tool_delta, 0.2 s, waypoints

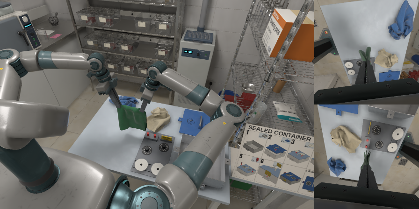R -65 652 674, -29 96 7, -23 0 -97, 3. L -197 653 706, 28 96 -6, 24 0 97, 4. Base. Camera 912, 1 68 74, 100 -2 0

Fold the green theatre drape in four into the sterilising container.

R549495483498501497501 L449506514499499494500 B500500500
